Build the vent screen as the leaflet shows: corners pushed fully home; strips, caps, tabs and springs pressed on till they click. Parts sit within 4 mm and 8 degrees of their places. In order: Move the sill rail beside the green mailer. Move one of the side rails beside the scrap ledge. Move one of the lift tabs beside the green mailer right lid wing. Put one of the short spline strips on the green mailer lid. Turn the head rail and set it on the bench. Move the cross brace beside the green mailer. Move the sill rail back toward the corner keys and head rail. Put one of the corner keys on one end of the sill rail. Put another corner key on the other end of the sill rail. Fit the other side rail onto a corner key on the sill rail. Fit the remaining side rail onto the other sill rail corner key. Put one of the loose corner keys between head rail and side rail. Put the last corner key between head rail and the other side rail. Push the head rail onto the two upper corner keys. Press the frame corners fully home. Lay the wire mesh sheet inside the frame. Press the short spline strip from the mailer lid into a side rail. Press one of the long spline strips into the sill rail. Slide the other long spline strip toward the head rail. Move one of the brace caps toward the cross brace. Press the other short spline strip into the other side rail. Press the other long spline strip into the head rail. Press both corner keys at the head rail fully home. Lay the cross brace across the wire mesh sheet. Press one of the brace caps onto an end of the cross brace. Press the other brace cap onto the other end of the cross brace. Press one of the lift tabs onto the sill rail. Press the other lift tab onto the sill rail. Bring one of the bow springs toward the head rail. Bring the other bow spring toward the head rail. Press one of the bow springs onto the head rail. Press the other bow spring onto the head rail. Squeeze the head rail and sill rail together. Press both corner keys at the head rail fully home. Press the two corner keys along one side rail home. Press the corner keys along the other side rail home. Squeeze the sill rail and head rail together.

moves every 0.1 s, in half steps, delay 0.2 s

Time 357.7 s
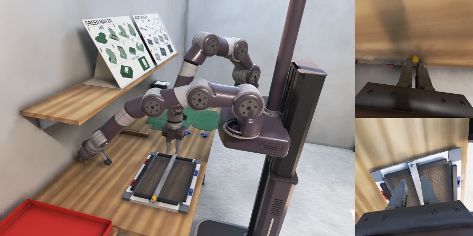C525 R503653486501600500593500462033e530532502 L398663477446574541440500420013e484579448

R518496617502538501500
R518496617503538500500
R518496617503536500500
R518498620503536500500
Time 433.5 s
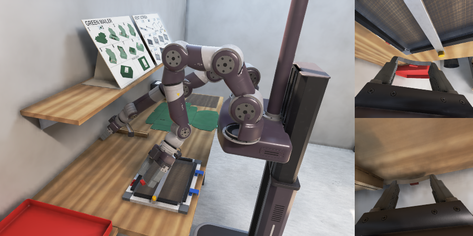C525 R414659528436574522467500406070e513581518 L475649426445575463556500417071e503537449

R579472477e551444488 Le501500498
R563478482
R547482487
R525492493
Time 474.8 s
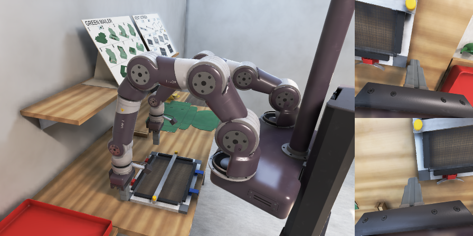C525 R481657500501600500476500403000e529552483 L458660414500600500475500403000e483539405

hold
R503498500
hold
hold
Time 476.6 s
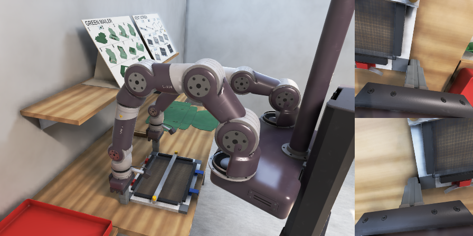C525 R481667499500600500475500403000e528560483 L457666415500600500474500404000e481544407

R500498490 L506498509
R500498490 L506498509
R500498490 L506498509
R500498487 L506498512
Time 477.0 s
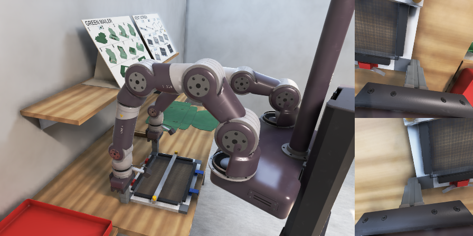C525 R481667498500600500475500403000e527560482 L457666417500600500474500404000e481544408

hold
hold
hold
R500498487 L506498512
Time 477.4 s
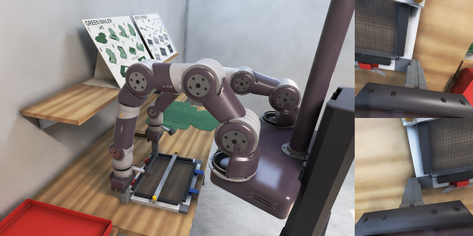C525 R481667498500600501475501403000e527560482 L458666417500600499474499404000e482544408

R499498484
R497498483 L507498515
R499498482
L507498515
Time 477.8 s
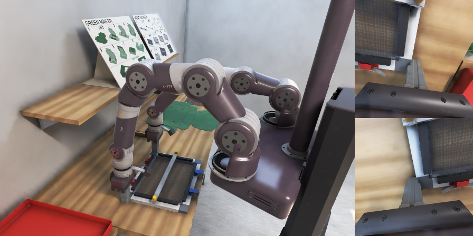C525 R481667498501600502475502403000e527560481 L458666417500600498474498403000e482544409

hold
hold
R498498486 L506498512
R500498490 L504498508
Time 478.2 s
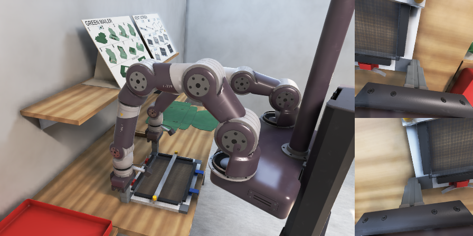C525 R481667498501600502475503403000e527560481 L458666417499600498474498404000e482544409

R502498494 L504498505
R502496497 L502496504
R504482501 L501482498
R505468506 L499466494
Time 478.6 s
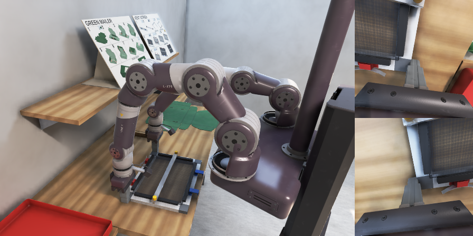C525 R481667498500600501475501403000e527560482 L458666417500600499474499404000e482544408

R505460506 L500460493
R505466504 L502466494
R503478502 L502478497
hold
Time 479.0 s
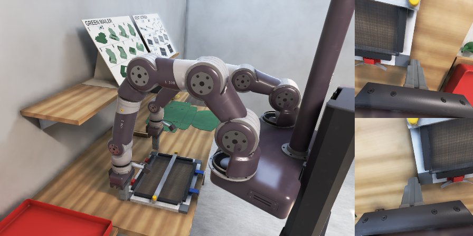C525 R481661499500600500475500403000e529555483 L457660415500600500474500404000e483539406

hold
hold
R513472500500500500540 L512474494500510500540
R528448499500500500540 L525450483500522500540
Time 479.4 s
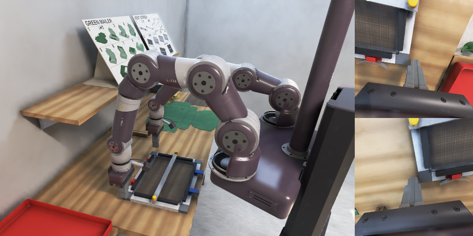C525 R481660499500600500475500403000e529554483 L457659415500600500474500404000e484538406

R566444499502500501540 L547442467502540501540
R601458498500500500540 L564452453500558500540
R621466498500500500540 L574458447500568500538
R623470499500500500514 L572462446500570500500
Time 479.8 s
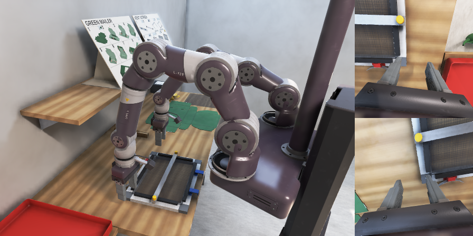C525 R496650499499600500475500403092e535539483 L467648408499600500443500418093e490527401

R623474499 L566466452498564499500
R621474498500500497500 L559470457498556499500
R611476498 L548476466498542499500
R597478500 L536484475498532499500
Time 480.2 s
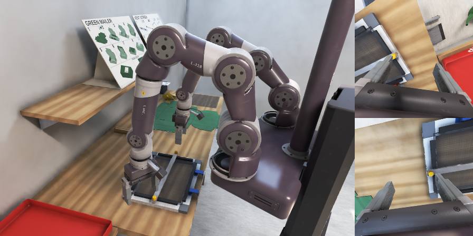C525 R518645498499600500475500403093e545524485 L479642399499600501416500445094e499518394

R578484498 L520492487498518499500
R557488500 L506496495
R533494499 L501498498500500500500
hold
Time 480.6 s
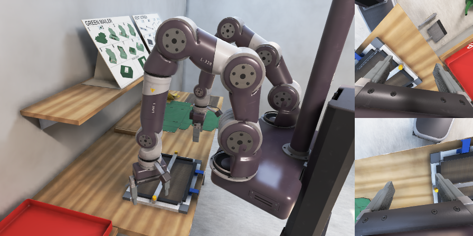C525 R534641498499600500475500403093e553518486 L483640396500600500409500459094e502516392

hold
hold
hold
hold
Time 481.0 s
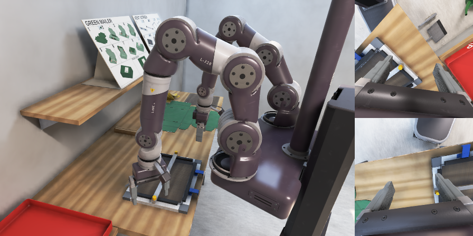C525 R535641498500600500475500403093e554517487 L483640396500600500409500458094e502516392

hold
L501498498
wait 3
B499501504
B496504515
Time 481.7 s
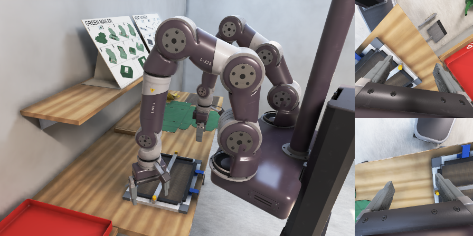C525 R535641498500600500475500403093e554517487 L483640395500600500409500458094e502516392

B491509531
B487513547
B483517560
B481519569
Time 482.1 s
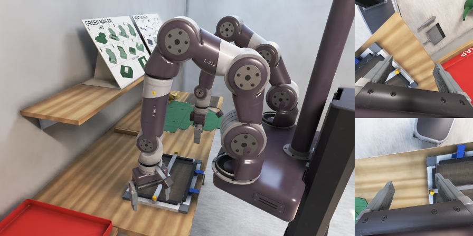C525 R529641490500600500483500402093e549517480 L485640384499600500413499451094e504516381

B479520573
B479520572
B481518567
L503498502 B484516559
